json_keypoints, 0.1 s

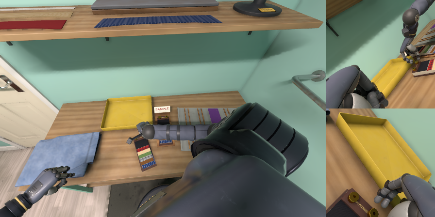R 463 -197 61, 0 0 -100, 98 -20 0, 28, tips 15 26 124, 24 69 125, 6 69 125, -10 40 66, -21 39 60. L 451 176 190, 18 -46 -87, -30 81 -50, 0, tips 21 -44 80, 18 -48 125, 6 -44 75, -10 -40 66, -22 -38 60. Base. Head -42 52. Camera 106 -51 796, 46 -41 -79, -67 -74 0
{"right": {"points": [462.8, -196.7, 180.8, 439.2, -192.3, 60.8, 486.4, -201.8, 60.8], "thumb": [15.1, 25.6, 124.1], "index": [23.9, 68.5, 125.1], "middle": [5.8, 68.9, 124.8], "ring": [-9.8, 40.0, 66.0], "little": [-21.5, 38.7, 59.8]}, "left": {"points": [429.8, 231.5, 294.7, 448.1, 184.2, 185.5, 454.2, 167.9, 195.4], "thumb": [21.5, -44.4, 80.2], "index": [17.5, -47.9, 124.6], "middle": [6.4, -43.8, 74.6], "ring": [-10.3, -40.3, 66.0], "little": [-22.0, -38.5, 60.1]}, "base": [0.0, 0.0, 0.000], "head": [-0.735, 0.906]}

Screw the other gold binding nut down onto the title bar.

{"right": {"points": [462.8, -196.7, 180.7, 439.2, -201.8, 60.7, 486.5, -192.1, 60.7], "thumb": [15.3, 25.7, 124.1], "index": [23.9, 68.4, 125.1], "middle": [5.8, 69.0, 124.8], "little": [-21.3, 38.7, 59.8]}, "left": {"points": [429.9, 231.6, 294.6, 448.2, 184.3, 185.4, 454.3, 168.0, 195.3], "thumb": [21.4, -44.3, 80.2], "index": [17.5, -48.0, 124.7], "middle": [6.6, -43.7, 74.3], "ring": [-10.0, -39.6, 66.7], "little": [-22.0, -38.4, 60.1]}, "base": [-0.1, -0.1, 0.000]}
